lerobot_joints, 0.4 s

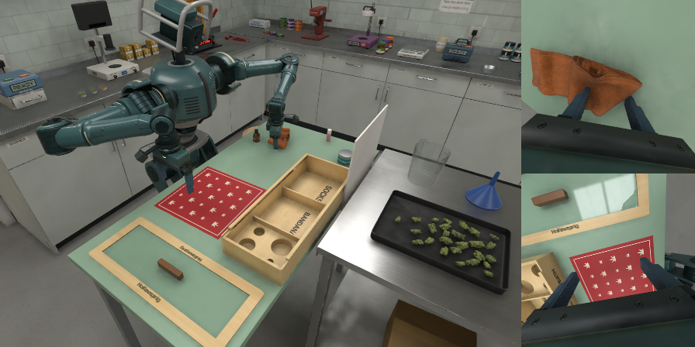R joints 135 82 -121 123 -78 98 -50, 337 -357 173, 0 0 -100, -100 -1 0, 110. L joints 95 56 -112 128 -98 88 96, 322 254 22, -10 23 -97, 39 -88 -25, 62. Torso joints 406. Base. Camera 983 -827 763, -46 66 -59, 82 57 0
{"right_j1.pos": 135.0, "right_j2.pos": 81.9, "right_j3.pos": -121.4, "right_j4.pos": 123.4, "right_j5.pos": -77.8, "right_j6.pos": 97.9, "right_j7.pos": -50.0, "right_grip.pos": 100, "left_j1.pos": 94.6, "left_j2.pos": 55.9, "left_j3.pos": -112.3, "left_j4.pos": 127.9, "left_j5.pos": -98.0, "left_j6.pos": 88.4, "left_j7.pos": 96.5, "left_grip.pos": 57, "t1.pos": 406.4, "forward.pos": 0.0, "left.pos": 0.0, "turn_left.pos": 0.0}

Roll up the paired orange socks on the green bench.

{"right_j1.pos": 135.0, "right_j2.pos": 81.6, "right_j3.pos": -121.4, "right_j4.pos": 123.0, "right_j5.pos": -77.6, "right_j6.pos": 97.9, "right_j7.pos": -50.1, "right_grip.pos": 100, "left_j1.pos": 95.4, "left_j2.pos": 82.0, "left_j3.pos": -112.7, "left_j4.pos": 134.5, "left_j5.pos": -98.7, "left_j6.pos": 68.6, "left_j7.pos": 76.9, "left_grip.pos": 34, "t1.pos": 404.1, "forward.pos": 0.1, "left.pos": 0.2, "turn_left.pos": 0.1}
